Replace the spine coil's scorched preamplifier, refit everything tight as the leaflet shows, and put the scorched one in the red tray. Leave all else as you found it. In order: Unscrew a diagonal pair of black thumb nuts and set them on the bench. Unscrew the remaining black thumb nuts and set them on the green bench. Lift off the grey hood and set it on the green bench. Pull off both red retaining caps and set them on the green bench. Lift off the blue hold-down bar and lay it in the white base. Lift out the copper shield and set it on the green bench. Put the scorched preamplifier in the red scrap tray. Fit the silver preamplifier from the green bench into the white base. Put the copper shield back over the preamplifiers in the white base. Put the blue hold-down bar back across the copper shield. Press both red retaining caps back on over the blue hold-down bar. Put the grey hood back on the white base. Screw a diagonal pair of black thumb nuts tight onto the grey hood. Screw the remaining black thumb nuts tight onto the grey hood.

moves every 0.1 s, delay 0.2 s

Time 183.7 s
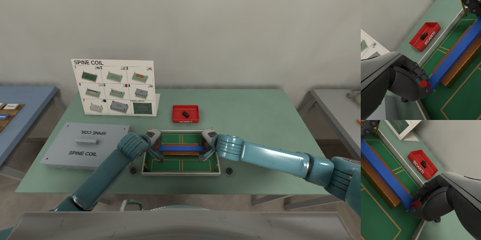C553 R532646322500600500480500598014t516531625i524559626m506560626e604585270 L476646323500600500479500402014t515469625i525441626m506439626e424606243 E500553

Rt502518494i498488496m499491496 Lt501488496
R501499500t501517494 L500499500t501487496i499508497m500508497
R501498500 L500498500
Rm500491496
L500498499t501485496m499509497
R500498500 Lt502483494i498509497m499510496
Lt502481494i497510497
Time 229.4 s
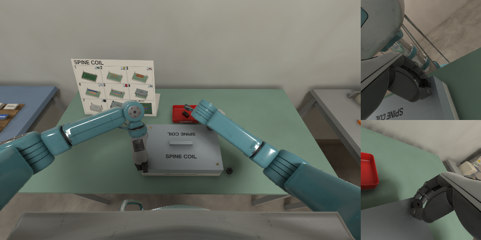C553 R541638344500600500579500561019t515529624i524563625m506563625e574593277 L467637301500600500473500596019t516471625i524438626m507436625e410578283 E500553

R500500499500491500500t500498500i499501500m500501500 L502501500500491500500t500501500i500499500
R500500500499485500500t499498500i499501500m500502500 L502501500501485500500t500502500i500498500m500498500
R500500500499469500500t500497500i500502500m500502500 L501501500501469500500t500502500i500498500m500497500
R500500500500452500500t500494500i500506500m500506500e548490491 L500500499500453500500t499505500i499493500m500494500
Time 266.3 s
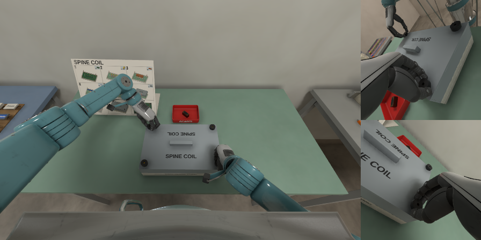C553 R541637300500600500516500599019t514528624i524563625m506562626e595603232 L467637345501600500414501550019t517470624i524437625m507436625e428570296 E500553

hold
R499500499499498500500t502507498i499496499m500495498 L501500500500498500500t499492498i499505499m500503499
R499500499499495500500t501500500i500499500m500499500 L501500500500495500500t501500500i500501500m500501500
R499500499500491500500t500499500i500501500m500501500 L501500500500491500500t500501500i500499500m500499500
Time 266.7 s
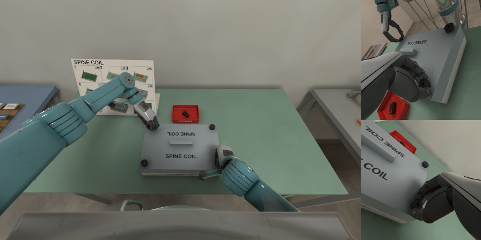C553 R541637300500600501521499598019t514528624i524563625m506562626e593603232 L467637345500600500417500555019t516470624i524437625m507436625e430569297 E500553

R499500499500484500500t500499500i500502500m500502500 L501500500499485500500t500502500i500498500m500498500e481504492
R499500500499468500500t500498500i500502500m500502500 L501501500499469500500t500502500i500498500m500498500
R499501500499453500500t500497500i500502500m500503500 L500501499500453501500t500502500i499498500m500497500
R500500499500447500500t500495500i500505500m500508499 L499501498500447500500t499505500i499494500m500495500
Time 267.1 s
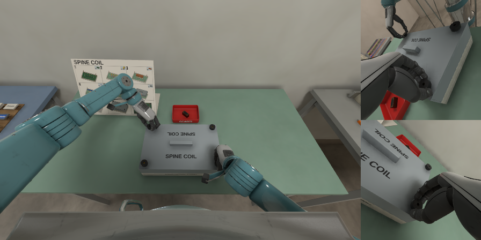C553 R541637300500600501508499600023t515527624i524565625m506564626e598601232 L467637345500600500410500544023t517473625i525435626m507434626e425570295 E500553

R500500499500448501500 L500500498500448500500t499505500
R501500500499451501500t500498500m500504499 L500500500500451500500t499503500
R501500501499454501500 L501500500501453499500
R501500501499456500500i500501500 L501500500501455499500t499499500
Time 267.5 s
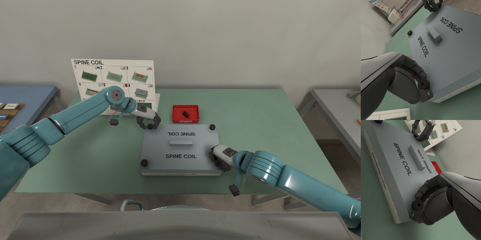C553 R541637300501600500441500581033t515522624i524569625m506571625e617587242 L467638345498600499403498476032t516477625i524430626m507429626e407575284 E500553

R501500501500455500500e503477536 L501499499501454499500e502520481
R501500501500453501500 L501499500501453500500
R501500502499449501500 L500499501501449500500
R499500501499445500500 L499500502501445500500
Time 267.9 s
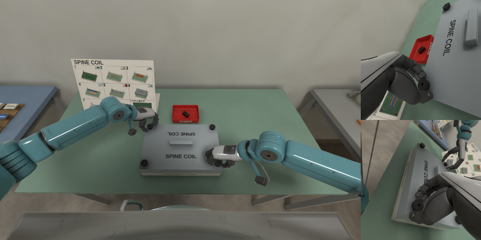C553 R541637300501600500407501536034t514522624i524571625m506572625e622575256 L467638344499600499432499427034t515478625i523429626m507429626e402580275 E500553

R499499500499442500500 L499500501500442500500
R499500500499441500500 L500500500500441501500
R499500500499441500500 L500500500500441501500e557514510
R499500500500442499500e461497537 L500500500500442501500
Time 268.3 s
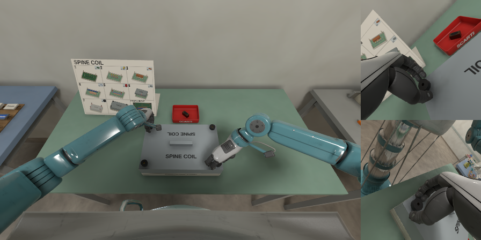C553 R541638300500600501407500463035t514522624i524571625m506572625e614574271 L467638345501600500500500400034t515477625i523429626m507429626e415592271 E500553

R500499500500458499500 L500500499499459502500
R500499501500480499500 L501501498499481502500
hold
hold
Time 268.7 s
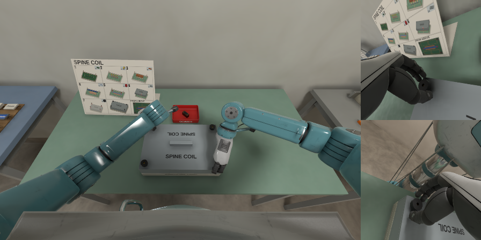C553 R541637300499600500467500406035t514522624i524571625m506572625e600574284 L467637345501600500576500435034t515477625i523429626m507429626e436596275 E500553

L500500500
R500500500t501504500i500496500m500497500 Lt500495500i500506500m500505500
R501500499500501499500t501505500i500495500m500496500 L500499500500501500500t500494500i500507500m500506500
Ri500495500m500496500 Lt500494500i500507500m500506500
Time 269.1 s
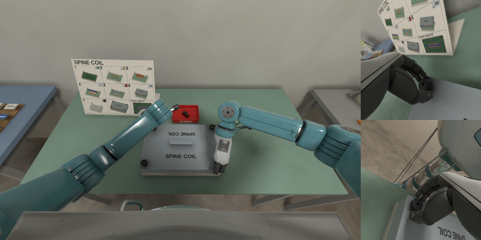C553 R541637300500600500472500404035t514522624i524571625m506572625e599574285 L467638345500600500579500438034t515477625i523429626m507429626e437595275 E500553

R500500499500502500500t500504500i500494500m500496500 L499500500500502500500t500495500i500507500m500506500
R500500500500503500500t500499500i500494500m500496500 L500501500499503500500t500500499i500507500m500503500
R500500500500503500500i500494500m500496500 L500500500499503500500t500495499i500503499m500502499
R500500500500504500500i499499500m500496500 L500500499500504499500t501488497i499504498m499504498
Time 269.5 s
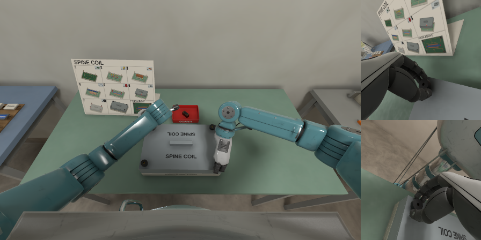C553 R541637300500600500470500405025t515526624i524565626m506567625e600574285 L467637345500600500578500437022t515472625i524436626m507435626e437595275 E500553

R500500500500508500500m500496500e505497498 L500501499500508499500t501482495i499507497m499507497
R500500500500516500500t500501500i499498499m501500500 L500500500500516500500
R500501501500534500500t501507499i499494499m500498499 L500500500500534500500i499510497m500508497
R500501501500549500500t501512498i499492498m500495498 L500500500500549500500
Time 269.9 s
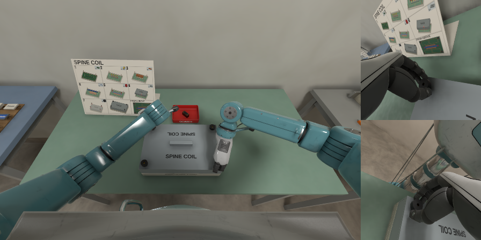C553 R541637300500600500463500407024t515524624i524563626m506563625e601573284 L467637345500600500573500432019t516471624i524437626m506436625e435596274 E500553

R500500501501556500500t501516496i499490497m499493497 L499500500500556500500i498509497e444486493
R500500501501557500500 L500501500500558499500
R501500501501557501500t502515496i498490497m499491497 L500501500499557499500
R501500501501555501500 L500501499499555499500
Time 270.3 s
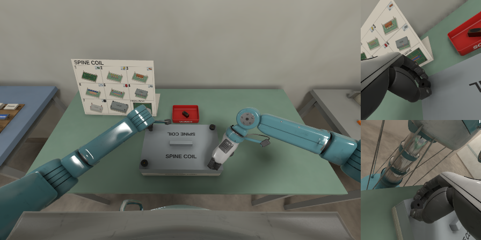C553 R541638300501600500416501446020t515527624i524561626m506563625e612574274 L467638345499600500520500402018t516470624i524438626m506436625e418593272 E500553

R500500500501551501500e513510459 L500501499499551499500
R500500500500548501500e502525454 L500501499499548499500
R501500500500546500500 L499501500500546499500e494474521
R501501500501545500500e488528463 L499501500500545499500
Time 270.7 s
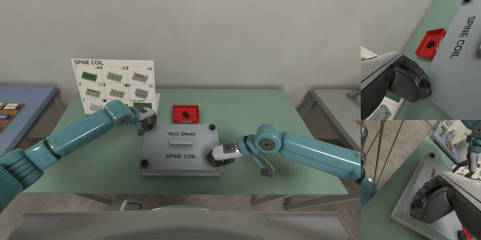C553 R541638300501600500402501521019t515527624i524560626m506562625e622574258 L468638345499600499444499417018t515470624i524438625m506436625e403582274 E500553

R501501500501545500500 L499501501499545500500
R501500499501549500500 L499501501499548500500
R501500499500553499500 L500501501500552499500
R501500499500554499500 L500501501500553499500
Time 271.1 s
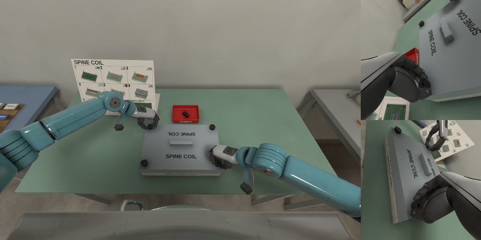C553 R541638300500600500435500576019t514528624i524560626m506563626e617586242 L467638345499600500405499468018t516471624i524438625m506436625e404574283 E500553

R501500499500552499500 L500501501500552500500
R501500498500539499500 L501500500500539501500
R501500498499519499500 L501500500499519501500t498484495
hold
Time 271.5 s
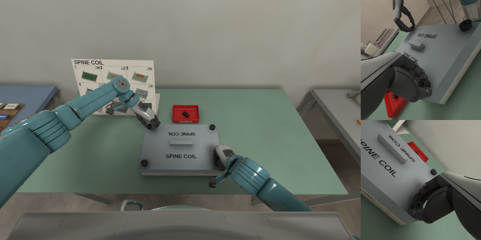C553 R541638300500600500496500600019t515528624i524560626m506563626e596602229 L467638345501600500405501532018t517470624i524437625m506436625e423570295 E500553

hold
Rt501514497m500492497 Lt498485496i499508498
R500500498500498499500t500507499i499495499m500496499 L501500500500498501500t499493498i499504499m500504499
R500500498500495499500t500499500i499500500m499500500 L501500500500495501500t501500500i499500500m500501500
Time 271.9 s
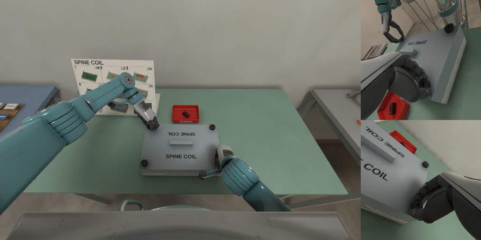C553 R541638300500600500521500598019t515528624i524561626m506563626e590605228 L467638345501600499417501556018t516470624i524437625m506436625e431568298 E500553

R500501498499491500500i500501500m500501500e514494504 L501500500500491500500t500501500i500499500m500499500
R500501498499484500500t500498499i500501499m500501499 L501501500500485500500t500501500i500498500m500498500
R500501499499468500500t500498499i500501499m500502499 L500501500500469501500t500501500i500498500m500498500
R499501499499452500500t500496500i500502500m500503500 L500501499500453501500t500502500i500497500m500497500e446512471
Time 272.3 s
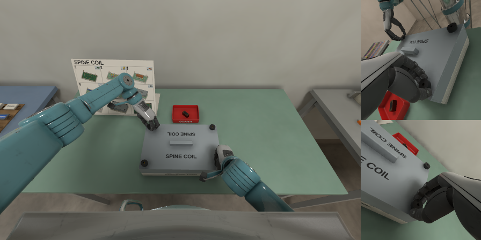C553 R541638300500600501515499599022t516527624i524563627m505564626e592604229 L467638345500600500413500550021t516472625i524436626m506435626e428569297 E500553

R500500499500447500500t500494500i500509499m500507500 L499500499501448500500t500506500i500493500m500495500
R500500499500449500500t500496501i500510499 L500500499500449500500t500505500
R500500500499452500500t500499500i500506499 L501500499500452499500t499503500i500496500
R501500500499455500500i500501500m501501500 L501500499501455499500e481507479
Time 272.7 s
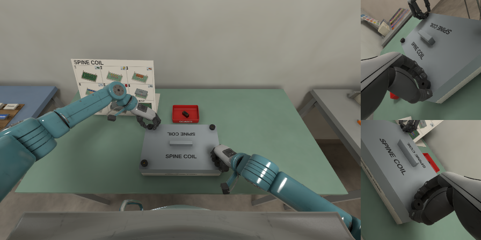C553 R541638300501600500458500591030t516523624i524567626m506568626e611592236 L467638345499600500400499495028t516475625i524432626m506432626e410573287 E500553

R501499501499457501500i500498500 L500500499501457499500i500501500
R501499501499455501500 L501499500501456499500
R501500501499453501500 L501500501500454500500
R500500501500450500500 L501500502500450500500
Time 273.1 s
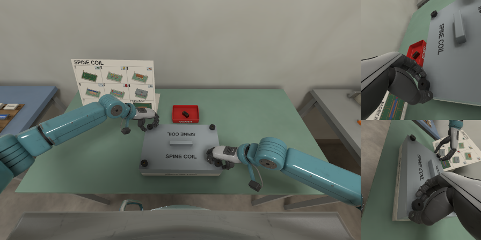C553 R541638300501600500411501546035t516522624i524572625m506572625e621579250 L467638344499600499425499434034t515478625i524428626m506429626e401576278 E500553

R499500500500445500500 L500500501501445500500
R499500500499442500500 L499499501501442501500
R499499500499441500500 L499500501500442501500
R499499500499441500500 L500500500500442501500e555517509
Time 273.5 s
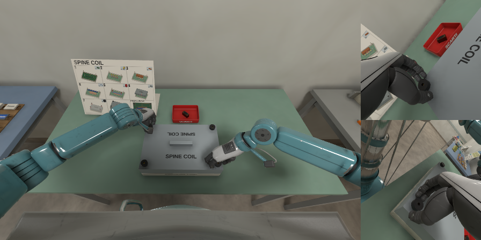C553 R541638300501600501403501477035t516522624i524571625m507572625e617576264 L468638345501600499486499401034t515478625i524429626m506429626e408586273 E500553

R500499500499441500500 L500501499500442501500
R500499500499454500500 L501500499500454502500
R500499500499476499500 L501500498499476502500
R500500500
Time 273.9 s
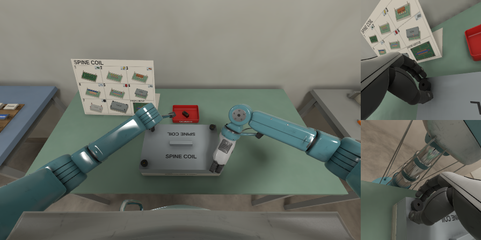C553 R541638300500600501452500412035t516522624i524571625m507572625e603577280 L467637345502600501564499423034t515478625i524429626m506429626e429594275 E500553

hold
hold
Rt499501501i500498501m500497500 L501501500500501500500t500496500i500504500m500504500
Rt499504501i500496501m500495500 Lt500494500i500507500m500506500
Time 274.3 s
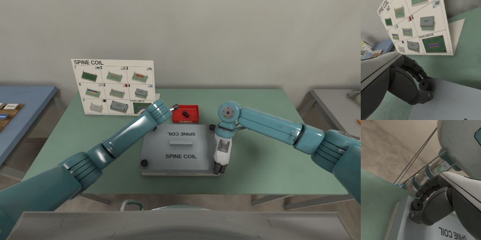C553 R541638300500600500471500404035t516522624i524571625m507572625e599577283 L467637345500600500579500438034t515478625i524429626m506429626e436594277 E500553

R499500500500501500500t500504500i500495500m500495500 L500500500500502500500
R499500500500502500500t500506500i500493500m500494500 L500500500499503500500t500495500i500507500m500506500
R500500500500503500500t500506500i500493500m500494500 L500500500499503500500t500495500i500507500m500506500
R500500500500504500500i500494500m500494500 L500500500500504500500t500498499i499503499m500502499
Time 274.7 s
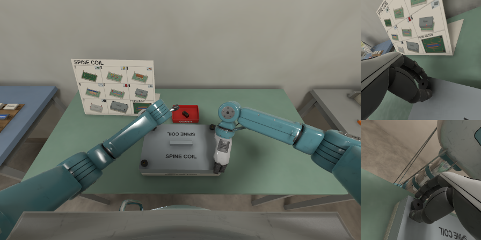C553 R541638300501600500471500404028t515524625i524568626m507567626e599577283 L467638345500600500578500437024t515473625i524435626m506434626e435594276 E500553

R500500500500507500500t500503499i499497499m500498499 L500500500500507500500t501491498i499505498m500503498
R500500500500514500500t501509497i499495498m500496498 L501501500500513500500t501485496i498507497m500506497
R500500500501530500500t502515495i498493497m499494496 L500500500500530500500t501483495i499508497m499507497e468497494
R500500500501547500500t503517495i499492497m499493496 L500500500500547499500t501483495i499510497m499508497
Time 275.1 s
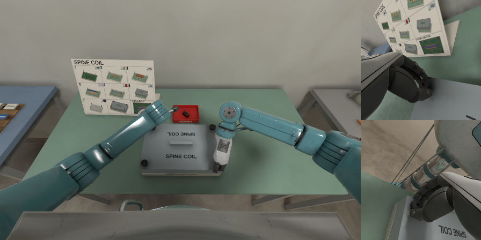C553 R541638300501600500464500407022t515527625i524563626m507563626e600577282 L467638345500600500573500432021t516473625i524437626m507436626e434594276 E500553

R500500500500556501500i499491497m499492497 L500500499500556499500
R500500500500558501500 L500500499500558499500e448478496
R500500500500557501500i498492498m500493498 L500500500499558500500m500508497
R501500500501556500500 L500501499499557499500
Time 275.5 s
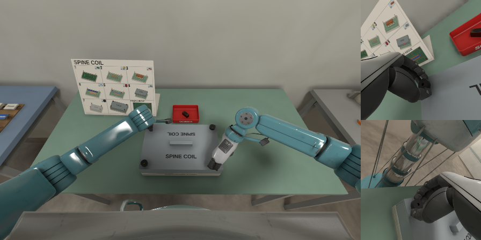C553 R541638300501600500418501443019t514528624i524562625m506563625e611577272 L468638345500600500523500403019t515471624i525438625m506436625e417592273 E500553

R500499499501553501500e516503462 L500501499499553499500
R500499499501549501500e507512462 L499501499499549499500
R500500499500546501500 L499501500499545499500e495474520
R499500499500543500500 L499501500500542499500
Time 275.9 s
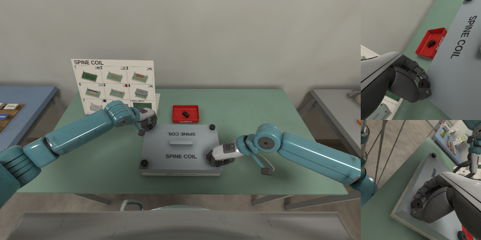C553 R541638300501600500402501519019t515529624i524563626m506562625e621577256 L468638344499600499445499416019t515471624i525438625m506436625e402580275 E500553

R499500499500542500500 L499501501500541499500
R499500499501545500500 L499501501500545499500
R499500499501549500500 L500500501499549500500
R499500499500551500500 L500500501499551500500
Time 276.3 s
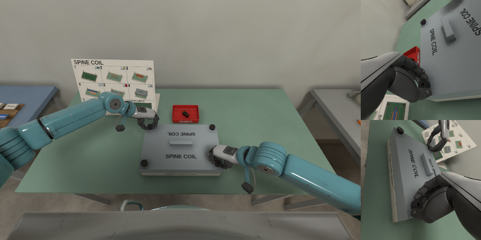C553 R541638300500600499432501574019t514529624i524563626m506563625e618585243 L467638345499600500407499464019t515471624i525438625m506437625e403572283 E500553

R499500499500550500500 L500501501500550500500
R499499499500545499500 L500500501500545500500
R499499499500528499500 L501500500500528500500
L501500500
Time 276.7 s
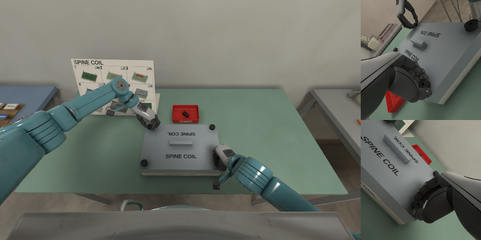C553 R541638300499600500496500600019t514529624i524563626m506563625e599601230 L467638345500600500406500534019t516471624i525438626m506437625e420570294 E500553

hold
hold
R499500499499498500500t503511498i499493498m500495498 L501500500499498501500t499488497i498506498m500505498
R499500500499495500500t501503499i500498499m500498499 L501500500499496501500t500497499i499502499m500502499
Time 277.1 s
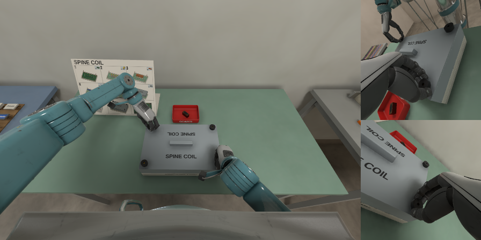C553 R541638300500600500521500598019t514529624i524563626m506563625e589605227 L467638345501600500417501555019t516471624i525438626m506437625e429568298 E500553

R499500500500491500500t500499500i500501500m500501500 L501500500500491500500t500501500i500499500m500499500
R499500499500485500500t500499500i500501500m500501500 L501500500500485500500t500501500i500499500m500499500
R499500499500468500500t500499500i500502500m500502500 L500501500500469501500t500501500i500498500m500498500e460507482
R499500500500453500500t500498500i500502500m500502500 L500501500500453501500t501502500i500497500m500497500
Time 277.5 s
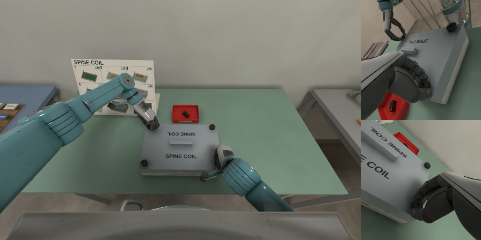C553 R541638300500600500514500599021t515528624i525564626m506563625e592604228 L467638345500600500413500550021t516473625i524437625m506436625e427569297 E500553

R500500500499449500500t500494500i499507500m500507500 L499500499500448500500t500505500i500491500m500494500
R500500500499452500500 L499500499500451499500t500504500
R501500500499454500500m501504500 L500500499500454499500t499502500i499495500
R501500500500457501500t501500500i500501500 L501500500501457500500i499500500
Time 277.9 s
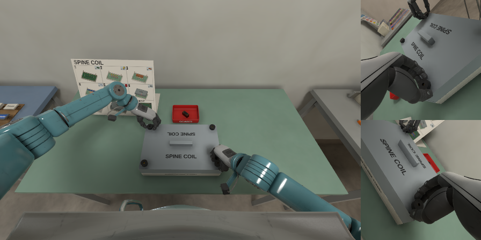C553 R541638300501600500458500591027t515525624i524567626m506567626e610593236 L467638345499600500400499495028t516476625i525433626m506432625e409572288 E500553

R501500501500459501500 L501500500501458500500m500499500
R501500501499458500500 L501500499500457499500e497516483
R501500502499455500500 L501499500500456499500
R500500501499452500500 L500500501501453500500
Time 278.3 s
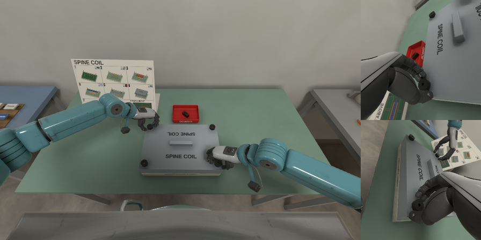C553 R541638299501600500412500548034t515522624i524572626m507571626e621580249 L467638345499600499423498437034t515478625i524429626m506429625e400573280 E500553

R500500501499448501500 L500500502501448501500
R500500501499444500500 L500500501501443501500
R499499500500442500500 L499500501501441501500e545525503
R499499500500442500500 L499500500500441501500
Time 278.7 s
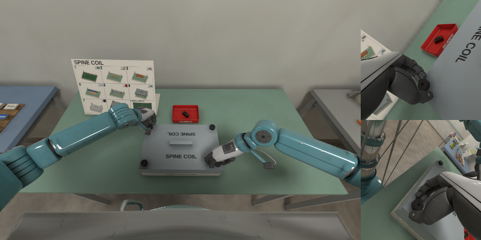C553 R541638300501600500402501482034t515523624i524571626m507571626e618576263 L468638345500600499479499402034t515478625i524429626m506429625e406584275 E500553

R499500500499442499500 L499500500500442501500
R500500501499448499500 L500500499500449501500
R500499501499469499500 L501501498499470502500
R500499500500489499500 L501501498499489501500
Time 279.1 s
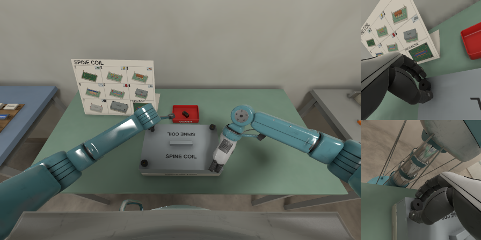C553 R541638300500600501446500416034t515523624i524571626m507571626e604577278 L467638345501600500559499419034t515478625i524429626m506429625e426592276 E500553

hold
L500500499
Rt500501500i500497499m500498499 Lt500498500i500502500m500501500
R500501500t500505500i500493499m500494499 Lt500494500i500506500m500505500
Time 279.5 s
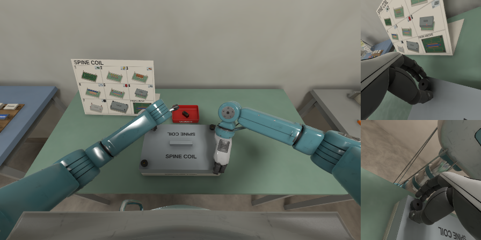C553 R541638300500600500471500404034t515523624i524571626m507571626e599577283 L467638345501600500579500438034t515478625i524429626m506429625e434593278 E500553

Ri500494500m500495500 L500500500500501501500
R500500499500501500500t500504500i500496500m500496500 L500500500500502501500t500495500i500506500m500505500
R500500500500502500500t500499500i500496500m500496500 L500500500500502500500t500495500i500506500m500505500
R500500500500503500500i500495500m500495500 L500500500499503500500t499500500i500501500m500505500
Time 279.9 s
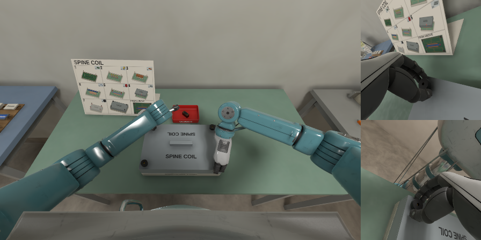C553 R541638300500600500471500404025t515526624i524566625m507566625e598577283 L467638345500600500578500437024t515473625i524434626m506433625e434593278 E500553

R500500500500504500500m500495500 L500500500499503500500t500498499i500503499m500501499
R500500500500506500500i500501500m500495500 L500500500500506500500t500492497i499506498m500503498
R500500501500510500500t500506499i499498499m500499499 L500500500500510500500t501485496i499508498m500505498
R500500501500525500500t501512497i499495498m499497498 L500500500500525500500t501485496i499509498m500506498e472496496
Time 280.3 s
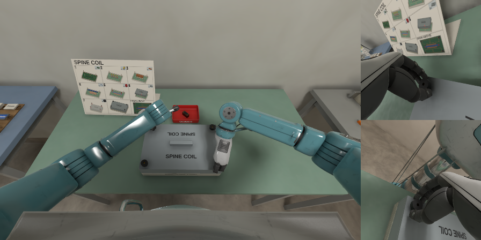C553 R541638300500600500467500406023t515524624i524562626m507562626e599577282 L467638345500600499575500434022t515473625i524436626m506435625e433593278 E500553

R500501500500543500500t501516496i499492498m499494497 L500500500500543499500t501487497i499508498
R500501500500554500500t502513497i499493498 L500500500500554499500t501488497m500504498
R500500500500557500500t502513497i499493498m500493497 L500500499499557499500t501486496e448480494
R500500500501557500500t503515496i499492498m500493497 L501500499499558499500t501485496i498509497m500505498
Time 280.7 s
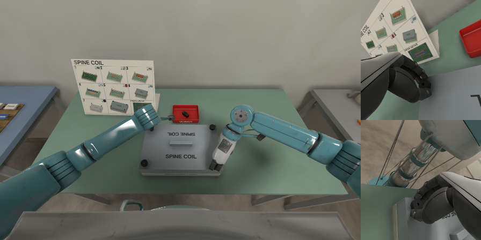C553 R541638300501600500429501430020t514527624i524562625m506562625e606578276 L467638345500600500539500408020t515471624i524437626m507437625e422592276 E500553

R501501500501557501500 L501501499499558499500t502484496
R501500499501553501500 L501501499500554499500m499506498e473467511
R500500499500546501500e509508464 L500501499500547499500
R500500499500542501500 L500501499499542499500
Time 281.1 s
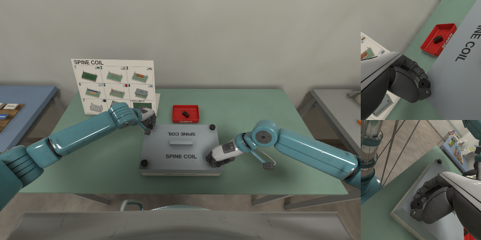C553 R541638300501600500400501505020t515527624i525562625m507562625e619577260 L468638345499600499458499409019t515471624i524436626m507436625e404582275 E500553

R500500499500541500500 L500501500499540499500
R500501499501540500500 L500501500499539499500
R500501499501540500500 L500500500499540500500
R500500499500545499500 L500501500500545500500
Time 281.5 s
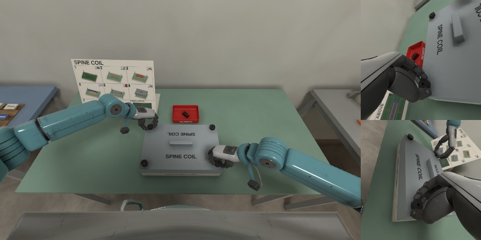C553 R541638300500600499421501561020t514527624i525561625m507563625e620582247 L467638345499600500414499449019t515471624i523436626m506437625e400571282 E500553

R500500499500550499500 L500501500500550500500
R500500499500551499500 L500500499500552499500
R500500499500550499500 L500501500499550500500
R499500498500540499500 L501500500499540500500
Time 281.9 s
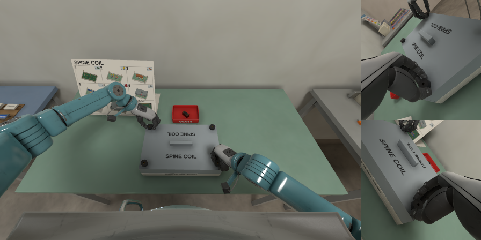C553 R541638300500600500475500597020t514528624i525561626m507563625e608595234 L467638345500600500401499513019t516471624i524436626m506437625e411570289 E500553

R499500498500522499500 L501500499500522501500
L501500499500507501500
Rt504514497i498492497m499492497 Lt499484495i499510497
L500500499
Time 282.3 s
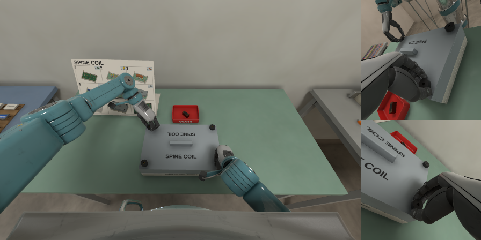C553 R541638300500600500521500598020t514528624i525561626m507563625e589605226 L467638345500600500417500555019t517471625i524436626m506437625e430567298 E500553

Rt503511498i498494498m500493498 Lt499487497i499508498m500503499
R499500499500498500500t501504499i500497499m500497499 L500500499500498500500t500495499i499503499m500501499
R499500499500495500500t499499500i501500500m501500500 L500500499500496500500t501500500i500499500m500499500
R499500499499491500500i500501500m500501500 L500500499500492500500t501501500i500498500m500499500
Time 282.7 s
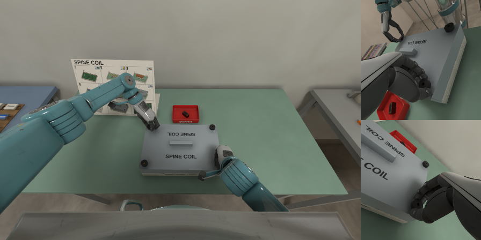C553 R541638300500600500521500598020t515528624i524562625m506563625e588605226 L467638345500600500417500555019t515471624i524436626m506437625e430567298 E500553

R499500499499486500500t500498500i500501500m500502500 L500500500500487500500t501501500i500498500m500498500
R499501499500470500500t500498500i500502500m500502500 L500501500500471500500t501501500i500497500m500498500e461506484
R500501500500454500500t500495500i500505500m500506500 L500501499500454500500t501504500i500494500m500495500
R500500499500449500500i499508500m500507499 L499501498500448500500t500505500m500495501
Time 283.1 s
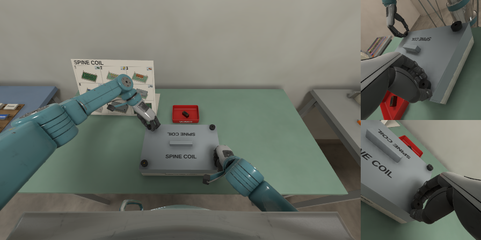C553 R541638300500600500504500600024t514526624i525564626m506565626e593603227 L467638345499600500409499541024t515474625i524434626m506435625e425568296 E500553

R500499500500451500500t501498500i499506500 L499499500501451500500t500503500
R501500500499454500500m500502500 L500500500501455499500t499501499m501498500
R502500501499458500500 L501500500500458499500m501499500
R501500501499461501500m500499500 L501500499500460499500
